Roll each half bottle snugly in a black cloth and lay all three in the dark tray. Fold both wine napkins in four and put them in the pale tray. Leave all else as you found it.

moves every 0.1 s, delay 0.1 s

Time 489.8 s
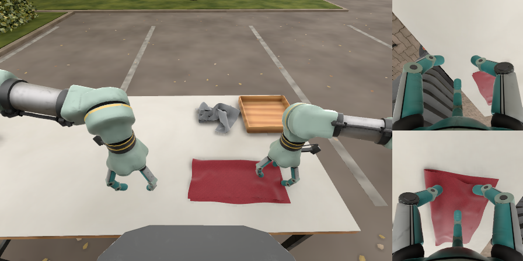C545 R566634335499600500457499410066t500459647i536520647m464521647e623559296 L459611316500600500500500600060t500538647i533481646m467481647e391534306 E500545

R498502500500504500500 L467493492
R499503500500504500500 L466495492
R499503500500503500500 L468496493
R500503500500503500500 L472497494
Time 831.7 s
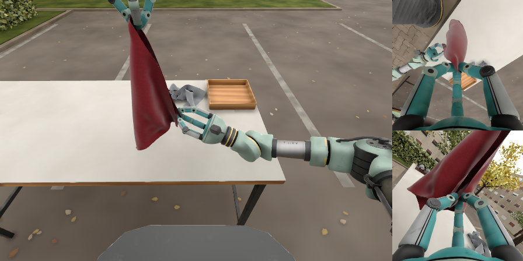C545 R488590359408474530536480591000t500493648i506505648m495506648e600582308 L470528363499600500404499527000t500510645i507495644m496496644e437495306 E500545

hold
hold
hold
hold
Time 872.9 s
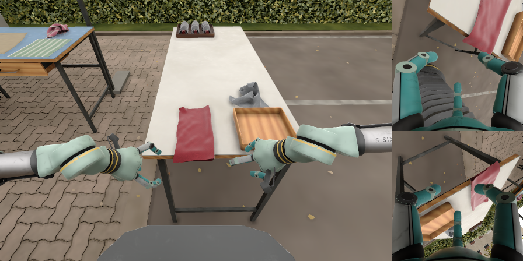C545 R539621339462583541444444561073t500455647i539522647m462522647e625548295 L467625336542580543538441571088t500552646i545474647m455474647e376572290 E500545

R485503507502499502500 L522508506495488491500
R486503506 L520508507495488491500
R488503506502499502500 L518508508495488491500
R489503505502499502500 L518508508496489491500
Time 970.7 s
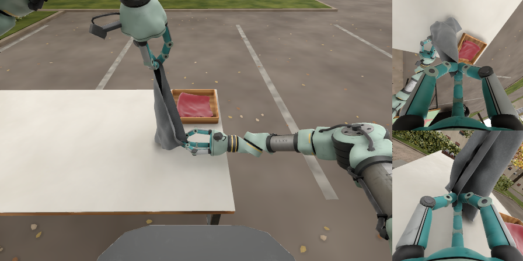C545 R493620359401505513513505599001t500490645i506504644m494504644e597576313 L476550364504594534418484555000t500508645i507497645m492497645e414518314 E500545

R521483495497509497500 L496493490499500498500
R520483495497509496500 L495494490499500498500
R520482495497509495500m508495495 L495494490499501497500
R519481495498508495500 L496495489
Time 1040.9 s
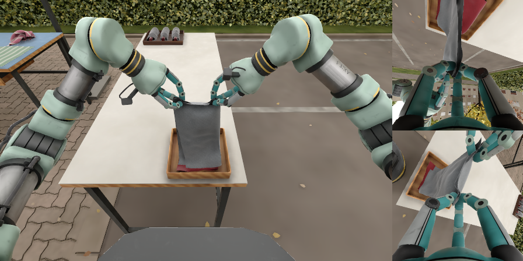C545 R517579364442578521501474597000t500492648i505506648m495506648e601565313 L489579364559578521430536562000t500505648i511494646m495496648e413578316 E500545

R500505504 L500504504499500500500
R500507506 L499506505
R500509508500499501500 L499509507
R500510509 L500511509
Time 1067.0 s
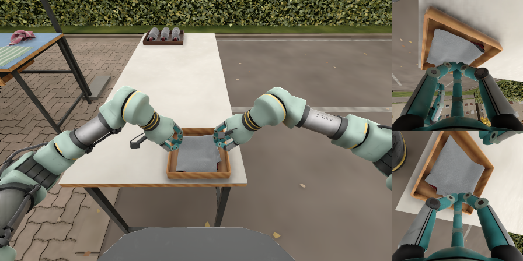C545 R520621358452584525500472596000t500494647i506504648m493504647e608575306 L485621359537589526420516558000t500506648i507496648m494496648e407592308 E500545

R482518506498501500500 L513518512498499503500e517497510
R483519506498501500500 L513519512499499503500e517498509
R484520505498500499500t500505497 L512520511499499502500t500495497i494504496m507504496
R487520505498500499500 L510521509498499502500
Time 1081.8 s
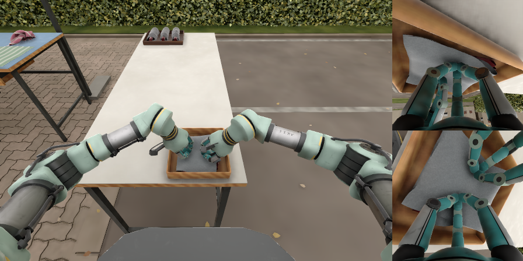C545 R511643363453586521500476597000t500495647i506505647m494504647e596587309 L492643366531592523418514556000t500506647i507496647m495496648e417595311 E500545

R500499503 L501499502
R500499503 L501499502
R500499503 L501498502
R501499503 L500498502
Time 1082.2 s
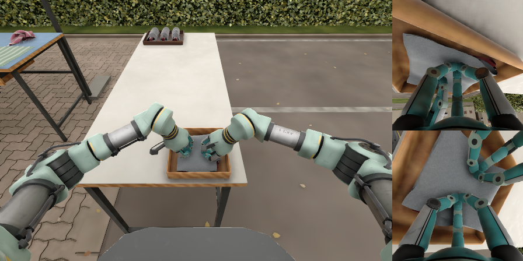C545 R511643364453586521500476597000t500495647i506505647m494504647e595586310 L492643367532592523418514556000t500506647i507496647m495496648e418595311 E500545

R501499502 L500499502
R501499502 L500499502
R500499502
L500499501
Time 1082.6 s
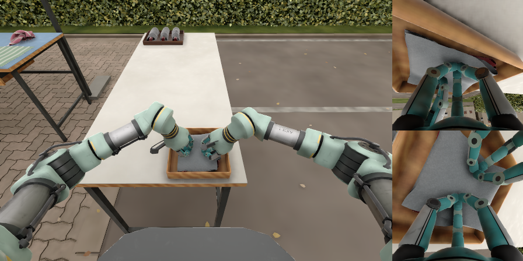C545 R512643365453586521500476597000t500495647i506505647m494504647e595586310 L492643368532592523418514556000t500506647i507496647m495496648e418594312 E500545

R500499500 L500499500
hold
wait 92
R500496499 L500496499
R500492499 L500492499
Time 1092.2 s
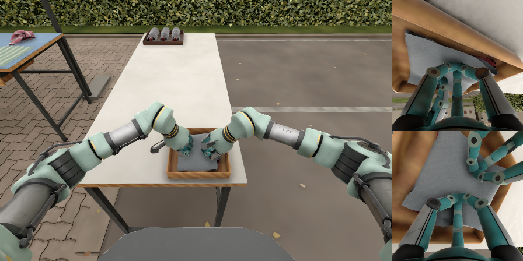C545 R512643366453586521500476597000t500495647i506505647m494504647e595586310 L493643369532592523418514556000t500506647i507496647m495496648e418594312 E500545

R501487499e500498501 L499487499
R501484499t500510495 L498484499i487507492m514509491
R502483499503497499500t500501497i496496495m504497496 L497481498501500499500t500497497i495503495m506505494
R502482500506494497500t500485500i511505499m489505499 L495480498501500498500t500512500i509495499m491496498
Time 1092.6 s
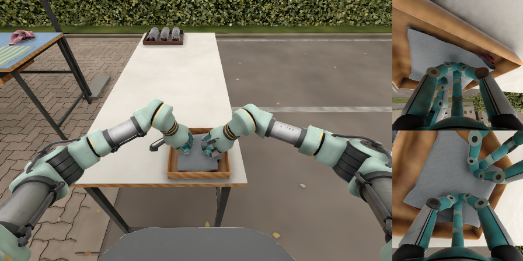C545 R512639366453586521500476597000t500495647i506505647m494504647e596584310 L492638369532592523418514556000t500506647i507496647m495496648e417592312 E500545

R504484502509491496500t500476500i519510499m480511500 L493480498502501497500t500521499i518489499m481490499
R505485504510490495500t500481501i521512501m480512501 L490481498502501497500t500519501i518489501m480489500
R506487506511489495500t500485500 L488482497502501497500t500514500
R506488507511489494500 L487483496502501496500
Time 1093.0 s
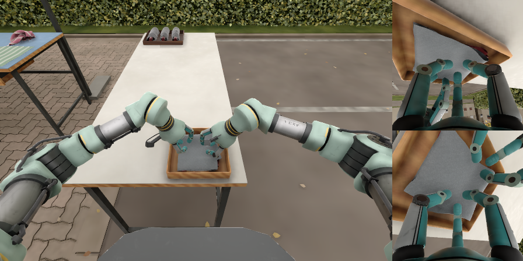C545 R514634367455586526488466593038t500473647i523513647m476514647e598580311 L489632368535590525419515557034t500525647i522487647m478488647e412590312 E500545

R507491507511489494500 L486483496502501496500
R507491507511489495500 L487484496502501496500
R507493507511489495500 L487483496502501497500
R507493507511489495500 L487483495502501497500
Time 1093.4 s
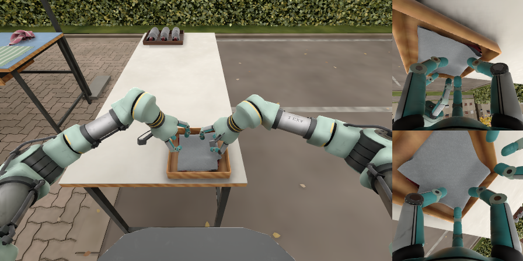C545 R516631370457585531473455585048t500468647i528516647m472516647e600577311 L485626367539588527421518558043t500530647i526485647m474485647e406589309 E500545

R508494507511489495500e503491501 L486483494502501497500
R508495506511489495500e505486501 L485484494502501497500
R508495506511489495500e504483502 L485484493502501497500
R508495507511489495500e504483502 L485484493502501497500
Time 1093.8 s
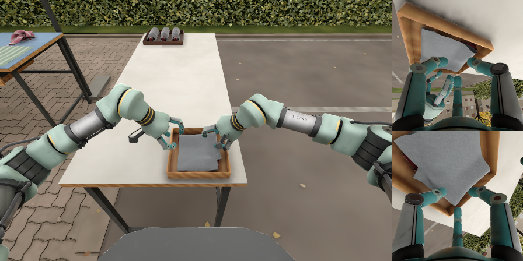C545 R519629373458583537458446573048t500467647i528516647m472516647e602572311 L480620366543586529422519559043t500530647i526485647m474485647e400587306 E500545

R508496507510490495500e502487502 L486485493502501497500
R507498505508492496500e501490502 L488488494
R505498504506494497500e500491502 L491491495501501498500
R504499502505496498500e499493502 L493493496
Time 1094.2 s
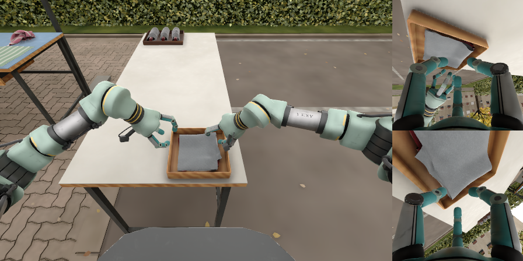C545 R522628376458581542447441561048t500467647i528516647m472516647e603567311 L475615364546584530423520561044t500530647i526485647m474485647e395586303 E500545

hold
hold
hold
R500499499
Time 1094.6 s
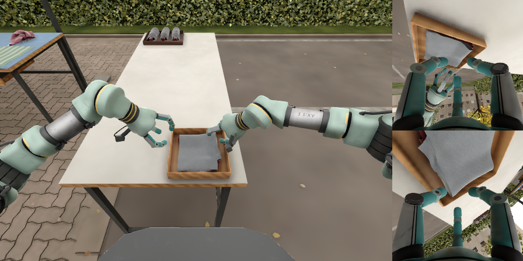C545 R523629377458580543444440557048t500467647i528516647m472516647e604566311 L474615363547583530424521561044t500530647i526485647m474485647e394586302 E500545

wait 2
Rt500506500i495497500m505497500 L501499500t500495500i495503500m505503500
R500498499499501500500e498496502 L502500501
R500498499498502501500t500506500i495497500e496492504 L504501503t500495500i495503500
R499498499497503502500t500506500i495497500m505497500e497493503 L505502505500499501500t500495500i495503500m505503500
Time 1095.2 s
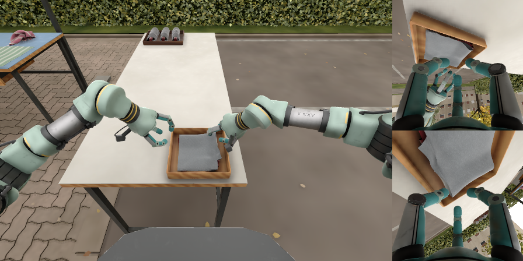C545 R523628377458580543445440558038t500473647i524514647m477514647e603565312 L474615364547583530424521561034t500525647i521488647m478487647e395586303 E500545

R499499499497505502500t500505500i495497500m505497500 L507502507t500495500i495503500m505503500
R499499499496506503500t500506500i495497500m505497500 L508504507501499502500t500495500i495503500m505503500
R499498499495506503500t500506500i495497500m505497500 L510505508t500495500i495503500m505503500
R499499499495507504500t500505500i495497500m505497500 L510506510501499502500t500495500i495503500m505503500
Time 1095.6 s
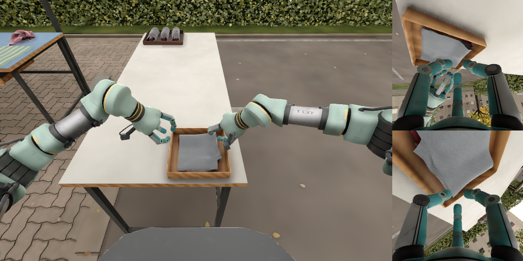C545 R522628377458581541452441565025t500480647i518511647m482511647e603564312 L477617367545584531423519560021t500519647i516491647m483490647e398586305 E500545

R498499500495507503500t500506500i495497500m505497500 L511506510t500495500i495503500m505503500
R498499500495508504500t500505500i494497500m505497500 L511507510500499502500t500495500i494503500m505503500
R497499500494508504500t500506500i494497500m505497500 L510508509501500502500t500495500i494503500m505503500
R498499500494508504500t500506500i494496500m505497500 L510508509501500502500t500495500i494503499m505503500
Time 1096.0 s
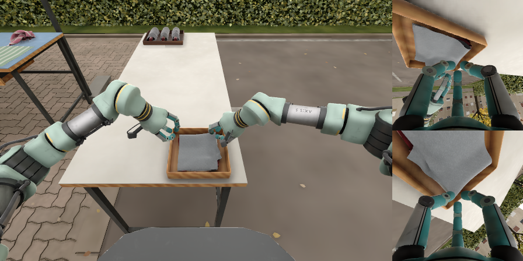C545 R521628378458581540461444573012t500487647i512507647m488507647e602565312 L481620371543585531422517560008t500513647i510494647m489494647e403587308 E500545

R497499500494508504500t500506499i494496499m505497499 L510508508501499502500t500495500i494504499m505503499
R497499500495507503500t500506499i494496499m505497499 L510508508t500495500m505503499
R496500500495507504500t500505500i495497499m505497500 L509508508501499502500t500495500m505503500
R497500501495508504500m504497500 L509509507t500497499i496503498m504502498
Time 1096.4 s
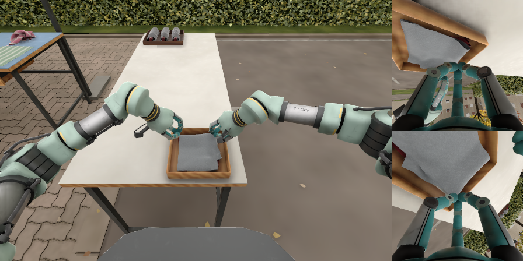C545 R520629378458582538471448580000t500493647i507504648m492505647e600566313 L484623375541585532421515559000t500508648i506496648m493496648e408588310 E500545

R497500501494508504500t500502499i496497498m503498498 L509509506501499502500t500495497i493504496m507504496
R497499501494508503500t500505497i492495496m506496496 L509509506501499502500t500494497
R496500501495508503500m506496496 L509509506501499502500
R496501501495508504500 L509510505t500495498
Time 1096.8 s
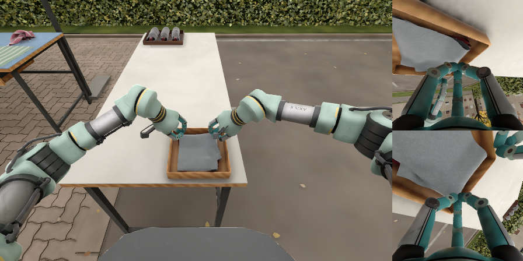C545 R519629379458583536482453586000t500493647i506504648m493504647e598567314 L487627377538586533420513559000t500508647i506496647m493496647e412589312 E500545

R495504501495507504500 L508511505500499502500
R495506501494507504500 L507511504500499502500
R495507501495507503500 L507509504501499502500
R496507501496507503500 L506509503
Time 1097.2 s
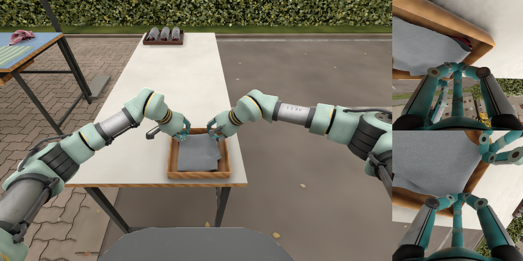C545 R517632380457583535492458591000t500493647i506504648m493504647e596569315 L490632379536587534419511558000t500508647i506496647m493496647e417591313 E500545

R497506501497505503500 L505507502501500501500
R497505501497504502500i493496496 L504506501500500501500
R497504500498503502500 L503504500
R498502500498503501500 L502503500
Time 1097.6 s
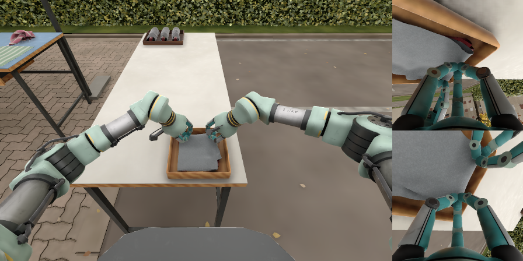C545 R516634380456583534498462592000t500493647i506504648m493504647e594571315 L492635380535587534419510558000t500508647i506496647m493496647e419592313 E500545

R499501499
Ri494497496
Li494503497
Rt500504498 Lm506503497
Ri494497497 Lt500496498
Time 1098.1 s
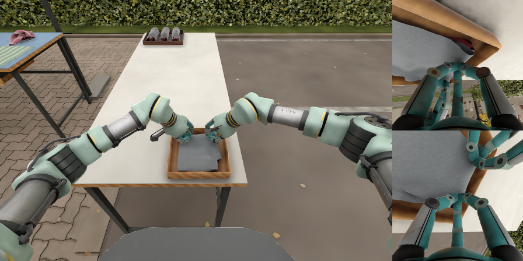C545 R516635380457584534500463593000t500493647i506504648m493504647e594572315 L492635381535587534419510558000t500508647i506496648m493496647e419592313 E500545

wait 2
R500500499 L500500499m505504497
R500502499 L500502499
R500503499 L500504499
R500503499 L500504499
R500503499 L500504499
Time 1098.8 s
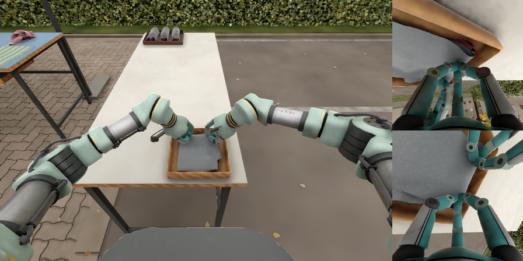C545 R516636381457584534500463593000t500493647i506504648m493504647e594572315 L492637381535587534419510558000t500508647i506496647m493497647e420593313 E500545

R499503498 L499504499t500495497i492505496m507504496
R499503498 L499504499t500491495i488507493m512507493
R500503499t500505497i492496496m508496496 L500504499t500490495i486508492m513507492
R500504499t500509495i488493492m512493493 L500504499t500490495m513507492
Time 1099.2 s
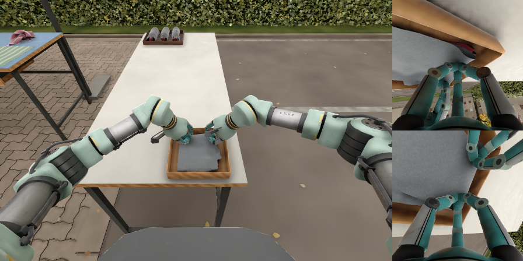C545 R516638381457584534500463593000t500493647i506504648m493504647e594573315 L492639381535587534419510558000t500507647i505497647m494497647e420594312 E500545

R500503499t500510494i486492491m513493492 L500503499t500490495m513507492
Rt500510495
R500500499i487492492 L500500499
hold
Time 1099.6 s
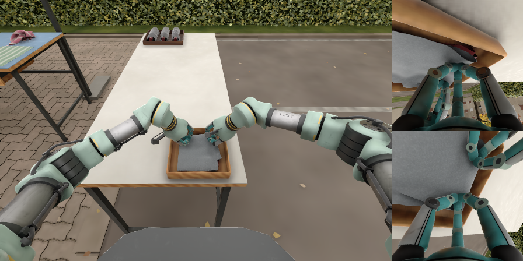C545 R516639381457584534500463593000t500494646i506504647m494504647e593574315 L492640381535587534419510558000t500507647i505497648m494497647e420594312 E500545

Rt500510495i486491492
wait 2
R499498500 L499498500
R500498501 L499498501
R500498502 L500498501
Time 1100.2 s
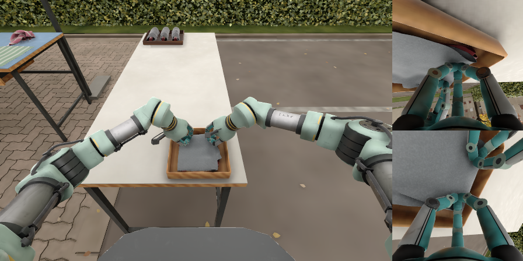C545 R516639381457584534500463593000t500494647i505504648m494504647e593574315 L492640381535587534419510558000t500507647i505497648m494497647e420594312 E500545

R500498502 L500498501
R500498502 L500498501
R500498502 L500499502
R500498502
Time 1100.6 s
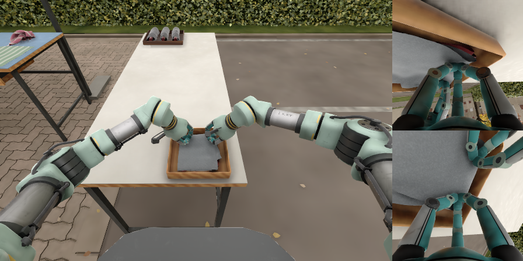C545 R516639382457584534500463593000t500494647i505504648m494504647e592574315 L492640382535587534419510558000t500507647i505497648m494497647e421594312 E500545

L500499501
R500498501 L500498501
R500499502 L500498502t500490495
R500499502
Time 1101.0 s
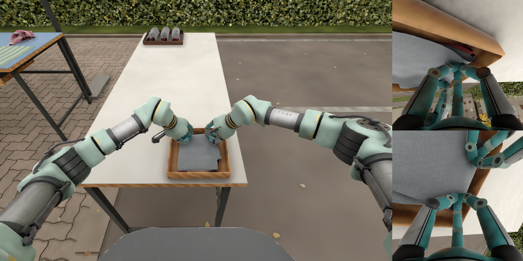C545 R516639383457584534500463593000t500494647i505504648m494504647e592574316 L492640383535587534419510558000t500507647i505497648m494497647e422594313 E500545

R500499502 L500499501
hold
hold
L500498499
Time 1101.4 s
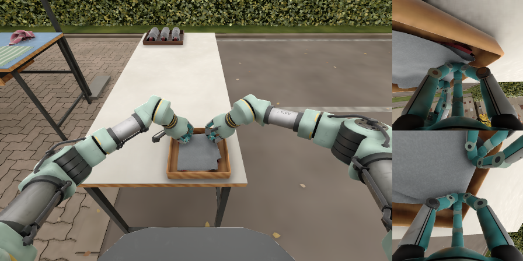C545 R516639384457584534500463593000t500494647i505504648m494504647e591574316 L492640384535587534419510558000t500507647i505497648m494497647e422594313 E500545

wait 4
R500495499 L500496499
R500491498 L500492498
R501486498 L499487498
R501484497t500510495i487492491m512493493 L499483498
R503482497501499500500t500501498i495497495m504498496 L498481497
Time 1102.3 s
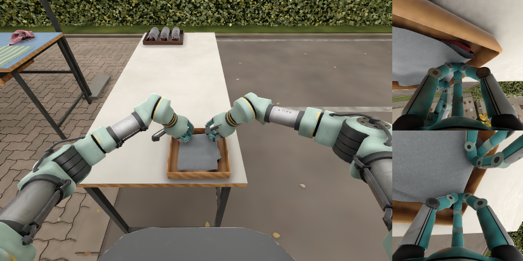C545 R517636384457584534500463593000t500494647i505504648m494504647e592572316 L492637383535587534419510558000t500507647i505497648m494497647e421592314 E500545

R504481497502497499500t500488499i511506498m490506499 L497481497
R506482497504494497500t500477500i519510499m480512500 L496483496500500499500
R508483496506491495500t500480500i521512500m480512501 L495485496
R511485495508489494500t500484500 L493487495500501498500i487508491
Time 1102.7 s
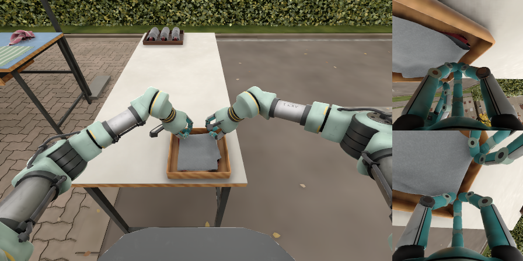C545 R518630384457583534495460591024t500478646i516509646m482510646e595568315 L491631383535587534419510558000t500507647i505497648m494497647e419589314 E500545

R513486495509488494500t500493500m493504500 L492488494500501498500t500493497i490506494m510505495
R515488495509488494500 L490490493499501497500t500496498i494503497m506503497
R516489495509488494500 L490490492
R517492494508488494500 L488491492499501498500m506503496
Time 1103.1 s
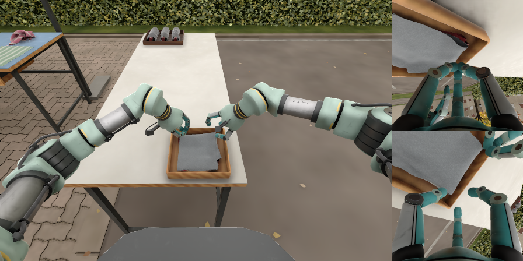C545 R523625382458583537478451584048t500468647i527516646m472516647e601564313 L488627381538586534420513559000t500508647i505497648m493497648e414588313 E500545

R518493495508488495500 L489491491500501498500i494503496
R519496496508488495500 L488491490500501497500
R518499496509488494500 L488490489500501497500t500496497
R518502495509488494500e510485495 L486490487499501496500m505503497
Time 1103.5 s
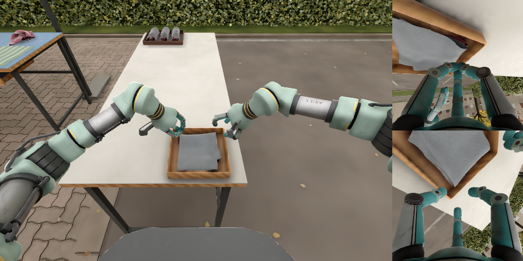C545 R530624381458582539463445575048t500468647i528516646m472516647e606562310 L484624378541585533421515559000t500508647i506496648m493497647e409588310 E500545

R518504495509488494500e504469500 L486491485499502497500t500496498
R517505496507490495500 L486493484499502497500t500496498
R516505497506492496500e493457505 L488493486500501497500i495503497e492499495
R514507497504494497500e487460507 L490496488499500498500e490505494
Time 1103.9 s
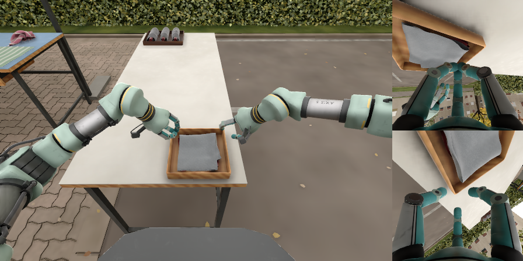C545 R536627380458580542449441562048t500468647i528516646m472516647e608552309 L479623373545584531423519561000t500508647i505497647m493497647e402589306 E500545

R512503499504495497500e485464507 L493496491m505503497
R508501498e489481505 L495496495500501499500
R503499498
hold
